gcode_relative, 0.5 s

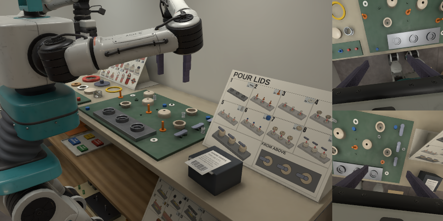R 475 -180 247, 0 0 -100, 0 -100 0, 128. L 321 190 266, 0 0 -100, 0 -100 0, 128. Base. Camera -210 -927 528, 61 70 -39, 75 -66 -1

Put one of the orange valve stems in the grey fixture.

T1 G91 G1 X-5.0 Y5.2 Z-28.1 A0.0 B0.0 C2.8 S88.0
T2 G91 G1 X26.7 Y14.0 Z-22.0 A0.0 B0.0 C-1.9 S88.0
